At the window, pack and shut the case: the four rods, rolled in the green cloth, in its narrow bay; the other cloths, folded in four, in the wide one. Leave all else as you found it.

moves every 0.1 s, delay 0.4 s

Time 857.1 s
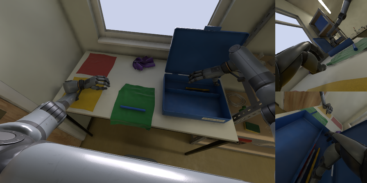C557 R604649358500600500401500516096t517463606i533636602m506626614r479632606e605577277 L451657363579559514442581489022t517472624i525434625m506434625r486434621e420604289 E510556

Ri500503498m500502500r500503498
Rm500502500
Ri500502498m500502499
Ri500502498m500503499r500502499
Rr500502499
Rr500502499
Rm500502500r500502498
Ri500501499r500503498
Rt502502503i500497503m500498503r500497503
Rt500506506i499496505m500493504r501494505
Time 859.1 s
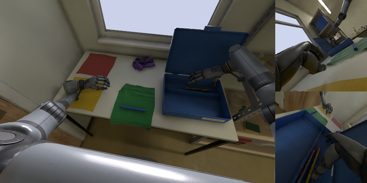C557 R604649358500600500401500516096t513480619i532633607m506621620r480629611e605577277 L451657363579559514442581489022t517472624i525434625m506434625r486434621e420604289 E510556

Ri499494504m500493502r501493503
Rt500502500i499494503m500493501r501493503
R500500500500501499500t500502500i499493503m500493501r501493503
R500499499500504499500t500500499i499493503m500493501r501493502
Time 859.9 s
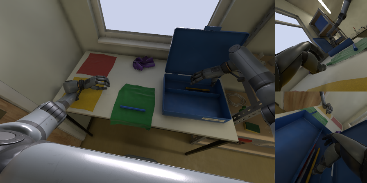C557 R604649358500600500401500516096t514491622i530617617m506604625r482611619e605577277 L451657363579559514442581489022t517472624i525434625m506434625r486434621e420604289 E510556

R500498499500515499500t501508501i499493502m500493500r501493501
R500499498500515499500t501509501i499493502m500493500r501493501
R500499499499516498500t501508501i499493502m500493500r501493501
R500499499499516498500t501507500i499493501m500493499r501493501
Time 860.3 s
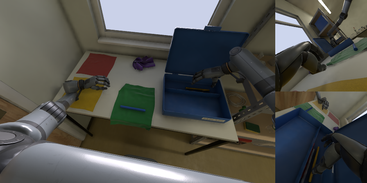C557 R604648358502600499405502531092t515493623i529609620m506595625r482603622e610577271 L451657363579559514442581490022t517472624i525434625m506434625r486434621e420604289 E510556

R501499500499516499500t501506500i499493501m500493499r501493500
R500499500499515499500t501505500i499493501m500493499r501493500e508494490
R500500500499515498500i499494501m500493499r501493500
R500500500499516498500i499494501m500493499r501493500
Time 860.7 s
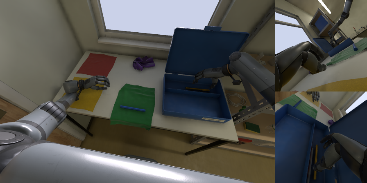C557 R604648357504600497415505552075t516502624i529600623m506586625r483594623e615577264 L451657363579559514442581490022t517472624i525434625m506434625r486434621e420604289 E510556

R500500500498516499500i499494501m500493499r501493500
R501499500498515499500i499494501m500493498r501493499
R500500500498515498500i499494501m500493498r501493499
R500501501498515498500i499494500m500493498r501493499
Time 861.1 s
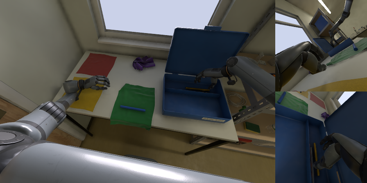C557 R604647357506600494430508571060t517508624i528592624m506578624r484585624e619575259 L451657363579559514442581490022t517472624i525434625m506434625r486434621e420604289 E510556

R501501502498516499500i499493500m500494498r501493499
R501502502498516499500i499493500m500495499r501493499
R501502503498515499500m500495499r501493498
R500503503497515499500i499495500m500495499r501493498
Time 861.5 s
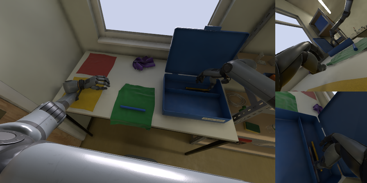C557 R604647357506599490448512585051t517509624i527584625m506569622r485577623e620574257 L451657363579559514442581489022t517472624i525434625m506434625r486434621e420604289 E510556

R501503504497516500500i499494500m500495499r501493498
R501503504497515500500m500495499r501493498
R501503504497515500500i499494499m500495498r501494498
R502504504496515499500i499494499m500495498r501494497
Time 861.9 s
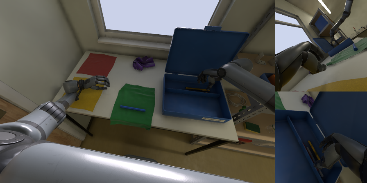C557 R604648358506599485467516593044t517509624i526577625m506563620r485569622e620575257 L451657363579559514442581489022t517472624i525434625m506434625r486434621e420604289 E510556

R501504505497514499500i499494499m500495498r501494497
R501503504497512500500i500495500m500495498r500494497
R501503502498510500500i500495500m500495498r500494497
R501502502499507500500i500495499m500495498r500494497
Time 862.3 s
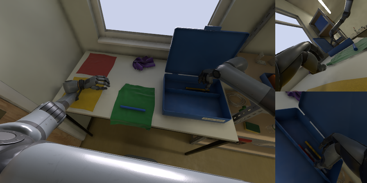C557 R605649359501598479493521597037t517509624i526570625m506556619r486559619e618577259 L451657363579559514442581489022t517472624i525434625m506434625r486434621e420604289 E510556

R501501501499504500500i499494499m500495498r500494497
Rt500499500i499494498m500495498r500494496
Ri500495499r500494496
Ri500494498r500495496
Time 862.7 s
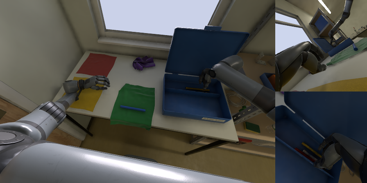C557 R605651361497597475511525596031t517509624i525563625m506550616r487552615e616578262 L451657363579559514442581489022t517472624i525434625m506434625r486434621e420604289 E510556

Rt500499500i500495499r500495496
Ri500495498r500495496
Rt500499500i500495499r500495496
Rt500499500i500497499r500495496
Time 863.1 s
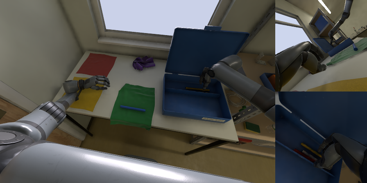C557 R605651361497597474514526595025t517508624i524556623m506544614r487545611e615579263 L451657363579559514442581489022t517472624i525434625m506434625r486434621e420604289 E510556

Rr500495496
Rt500499500r500496495
Rt500505500i500498499m500503503r500500498
Rr500496495
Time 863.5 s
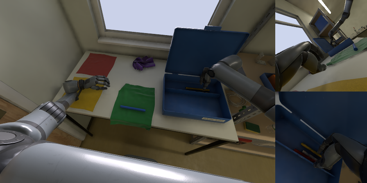C557 R605651361497597474514526595023t517508624i524550621m506544614r488539606e615579263 L451657363579559514442581489022t517472624i525434625m506434625r486434621e420604289 E510556

Ri500498499r500496495
Ri500499499m500501501
Rm500501501r500496495
Ri500499499r500497495
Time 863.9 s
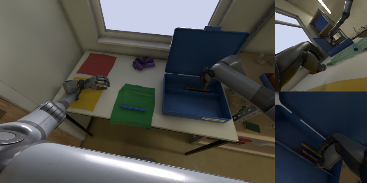C557 R605651361497597474514526595022t517507624i524548621m506544614r488534601e615579263 L451657363579559514442581489022t517472624i525434625m506434625r486434621e420604289 E510556

Ri500499499r500497495
Ri500499499r500498496
Ri500499499r500498496
Ri500499499
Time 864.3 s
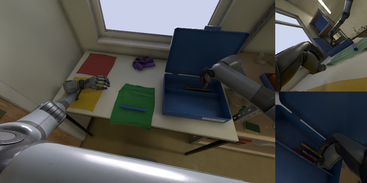C557 R605651361497597474514526595018t517512624i524546619m506547617r488530595e615579263 L451657363579559514442581489022t517472624i525434625m506434625r486434621e420604289 E510556

Rr500500497
Rr500500498
Rr500500498
Rr500500498
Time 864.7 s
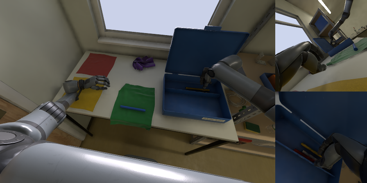C557 R605651361497597474514526595017t517512624i523545618m506547617r489526590e615579263 L451657363579559514442581489022t517472624i525434625m506434625r486434621e420604289 E510556

R497500501r500500498
R494501502r500500498
R490503504499500500500r500500498
R486504505
R483505507499500500500r500501498
R480506507e491502512
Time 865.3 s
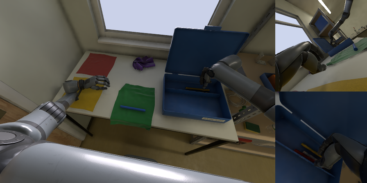C557 R604651361497597474514526595017t517512624i523544617m506547617r489526585e615579263 L451657363579559514442581489022t517472624i525434625m506434625r486434621e420604289 E510556

R481505507499500501500r500501498
R484504507r500500498
R487504505499500500500r500500498
R490502503499500500500r500500498
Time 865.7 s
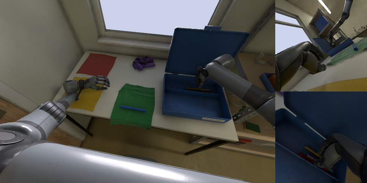C557 R598653364496596473514528595017t517512624i523544617m506547617r488527582e612580266 L451657363579559514442580489022t517472624i525434625m506434625r486434621e420604289 E510556

R494501502
Rr500501498
hold
Rr500501498
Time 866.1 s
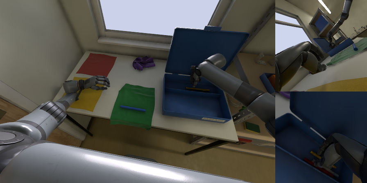C557 R592655366496596471514529595017t517512624i523544617m506547617r488527580e608581270 L451657363579559514442581489022t517472624i525434625m506434625r486434621e420604289 E510556

Rr500501498
hold
Rr500501498
R500501500r500501498
R500504500
R500505500r500501498
R499505500r500501498
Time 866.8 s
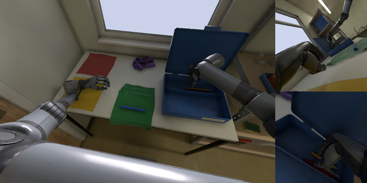C557 R591655367496596471514529595017t517512624i523544617m506547617r488529576e608582271 L451657363579559514442581489022t517472624i525434625m506434625r486434621e420604289 E510556

R499506501r500501498
R499506501r500501498
R500505500r500501498
R500505500r500501498
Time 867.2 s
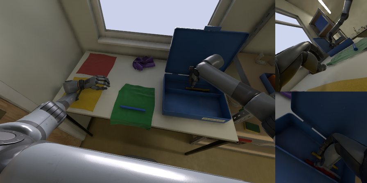C557 R591657367496596471514529595017t517512624i523544617m506547617r488530574e607582271 L451657363579559514442581489022t517472624i525434625m506434625r486434621e420604289 E510556

R499506500r500501498
R499506501r500501498
R499505501r500501498
R499505501
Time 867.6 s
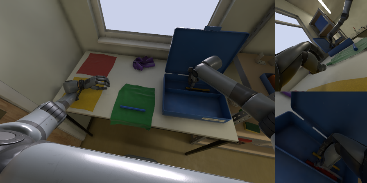C557 R590659367496596471514529595017t517512624i523544617m506547617r488531571e606583272 L451657363579559514442581489022t517472624i525434625m506434625r486434621e420604289 E510556

R500506501r500501499
R500507501m500503501
R500499501
R500497501
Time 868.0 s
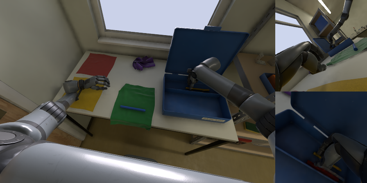C557 R590661368496596471514529595017t517512624i523544617m506546617r488532569e605584272 L451657363579559514442581490022t517472624i525434625m506434625r486434621e420604289 E510556

Rm500502501
hold
Rm500502501
Rm500502501
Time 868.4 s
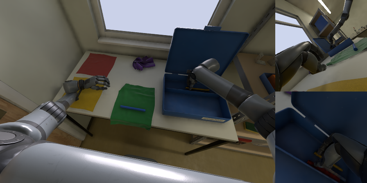C557 R590662367496596471514529595017t517512624i523544617m506547617r488533568e604585272 L451657363579559514442581490022t517472624i525434625m506434625r486434621e420604289 E510556

R501498500
R501495499502499499500m500503501
R502492497504500499500m500502501
R504490493506500499500m500502501
R507491489509500499500
R513493487511500499500
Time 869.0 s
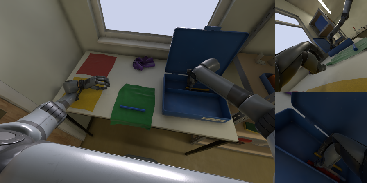C557 R590662367496596471514529595018t517512624i523544617m506548618r488533568e605585272 L451657363579559514442581490022t517472624i525434625m506434625r486434621e420604289 E510556

R517496487511500499500
R519498489509500499500
R519500491507500499500
R518500494506500499500
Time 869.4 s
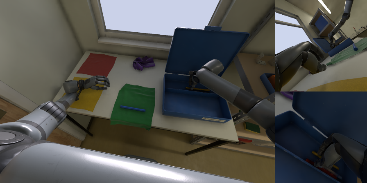C557 R592659365498598481514520597019t517512624i523544617m506551619r488533568e611584265 L451657363579559514442581489022t517472624i525434625m506434625r486434621e420604289 E510556

R515500496504499499500
R512500497503500499500
R508499498
R503500499
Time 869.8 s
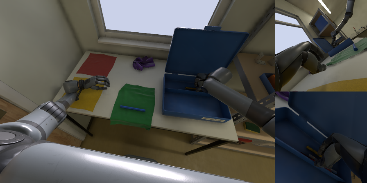C557 R599657361499600495515506599019t517512624i523544617m506551619r488533568e616584254 L451657363579559514442581490022t517472624i525434625m506434625r486434621e420604289 E510556

hold
hold
hold
Rt497507501i501506503m500506503
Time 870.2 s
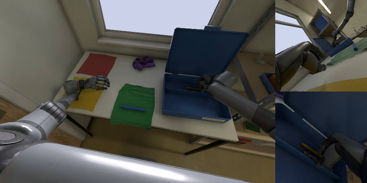C557 R604657359501600499514501599019t517512624i523544617m506551619r488533568e618584250 L451657363579559514442581489022t517472624i525434625m506434625r486434621e420604289 E510556

Rt498515498m500505502
Rt499516498i501506503m500505502
Rt502517497i500506502m500505501
Rt502515497i500505502m500505501
Rt502511498i500505501m500505501
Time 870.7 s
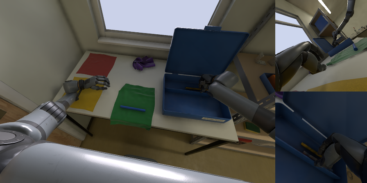C557 R605657360501600499515501599019t516513624i523545618m506552620r488533568e618584250 L451657363579559514442581489022t517472624i525434625m506434625r486434621e420604289 E510556

Rt501508499i500505501m500505501
Rt501507499i500505501m500505501
Rt501507499i500506502m500505501
Rt502508499i501506502m500505501
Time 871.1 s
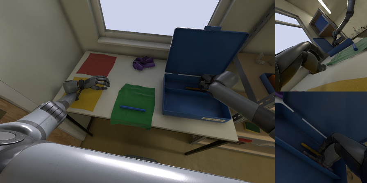C557 R605657360501600499515501599009t516530622i524552621m506558622r488533568e618584251 L451657363579559514442581490022t517472624i525434625m506434625r486434621e420604289 E510556

Rt502508499i500505501m500505501
Rt502508498i500504501m500505501
Rt502509497i500504500m500505500
Ri500504500m500505500
